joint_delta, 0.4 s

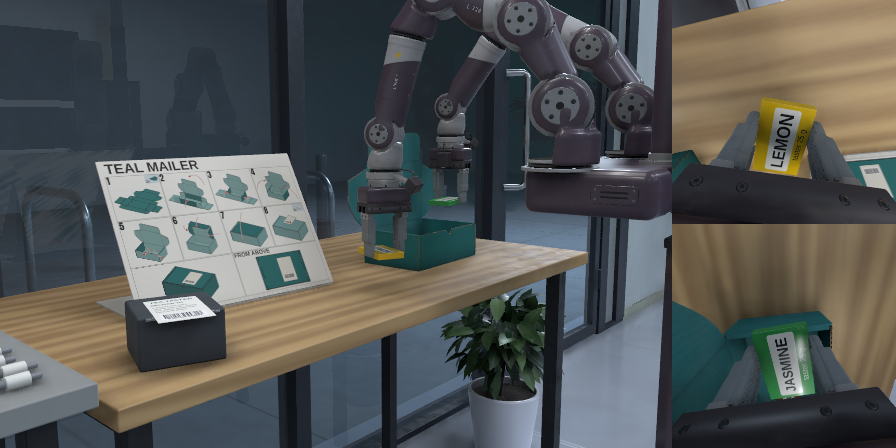R joints -11 35 12 97 -1 36 -83, 471 -114 922, 0 -1 -100, -100 -8 0, 55. L joints 21 25 29 111 -2 15 -43, 360 304 863, 0 1 -100, 41 91 1, 55. Torso joints 708. Base. Camera -424 1322 1102, 66 -74 -14, -75 -66 -1

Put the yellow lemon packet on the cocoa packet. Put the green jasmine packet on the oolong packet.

R449601521431506446585495 L382496479482523543428494 B500500500
